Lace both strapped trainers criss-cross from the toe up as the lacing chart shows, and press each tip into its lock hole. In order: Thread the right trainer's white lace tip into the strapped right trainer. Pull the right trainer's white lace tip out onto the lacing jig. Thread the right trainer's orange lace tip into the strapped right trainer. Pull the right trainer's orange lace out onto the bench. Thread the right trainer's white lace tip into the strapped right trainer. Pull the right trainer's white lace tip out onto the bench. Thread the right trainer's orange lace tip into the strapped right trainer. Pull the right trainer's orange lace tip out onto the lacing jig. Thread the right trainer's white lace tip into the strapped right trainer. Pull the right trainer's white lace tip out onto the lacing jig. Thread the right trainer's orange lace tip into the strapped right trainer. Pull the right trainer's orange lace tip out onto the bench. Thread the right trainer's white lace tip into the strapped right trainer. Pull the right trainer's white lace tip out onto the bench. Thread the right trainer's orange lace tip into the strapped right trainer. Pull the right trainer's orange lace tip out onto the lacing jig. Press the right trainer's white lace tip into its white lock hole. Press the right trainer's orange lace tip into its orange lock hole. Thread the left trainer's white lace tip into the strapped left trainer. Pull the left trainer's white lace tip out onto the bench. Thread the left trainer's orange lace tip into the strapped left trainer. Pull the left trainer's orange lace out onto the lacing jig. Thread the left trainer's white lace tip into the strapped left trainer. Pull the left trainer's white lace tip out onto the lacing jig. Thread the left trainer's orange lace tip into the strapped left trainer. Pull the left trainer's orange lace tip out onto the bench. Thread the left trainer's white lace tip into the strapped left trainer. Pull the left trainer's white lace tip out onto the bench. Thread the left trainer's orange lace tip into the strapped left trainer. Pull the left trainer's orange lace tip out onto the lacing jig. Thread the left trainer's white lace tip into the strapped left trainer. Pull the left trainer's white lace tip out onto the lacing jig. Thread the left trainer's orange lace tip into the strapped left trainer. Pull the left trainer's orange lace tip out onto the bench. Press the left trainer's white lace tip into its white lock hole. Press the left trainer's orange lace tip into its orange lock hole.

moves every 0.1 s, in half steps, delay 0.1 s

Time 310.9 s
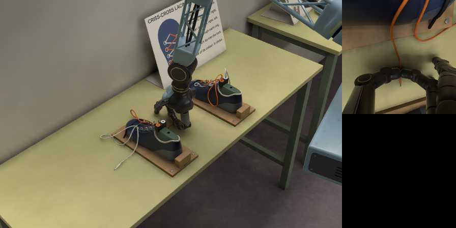C540 R500772565492599513447484583000t500494658i530592677m500512660r470593677e535595530

Rt500508495i500501500m500488493
Ri500501500r500501500
hold
Ri500501500
hold
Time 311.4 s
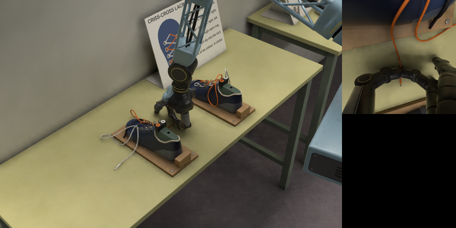C540 R500772565492599513447484583000t500494658i530593677m500512660r470594677e535595530

Rt500505496i500505498m500490495r500504498
Rt500497498i500513493m500497497r500514492
Rt500489500i500524485m500503500r500517491
Rt500488501i500519488m500505501r500525483
Rt500489501i500516489
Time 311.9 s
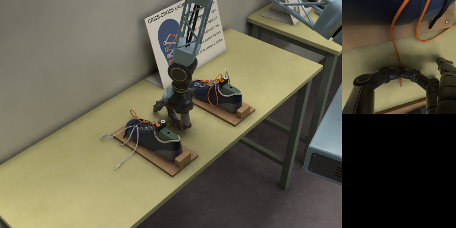C540 R500772565492599513447484583000t500491657i530606671m500512659r470605671e535595530

Rt500492501i500511492m500503501r500513490
R500502500t500494501r500506495
Rt500495501
hold
Ri500502498r500503497
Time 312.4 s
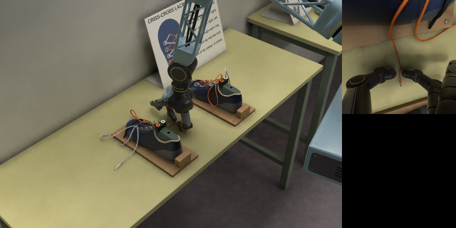C540 R500772565492599513447485583012t500481657i530623658m500517660r470623658e535595530

R498484496500504500500t500497502
R495460494500512500500
R488432489500522500500t500501501
R483418482498532499500t500503500
R477406478497540498500i500503497
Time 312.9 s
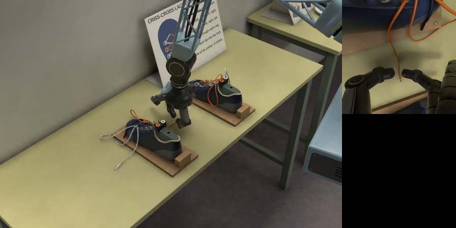C540 R499765564493599513454485587015t500478658i530623659m500517660r470622659e536588526

R475400474497546498500
R471402468496552499500
R468410463496556499500
R460428457494564498500e486462429
R450448447494574498500e474480425
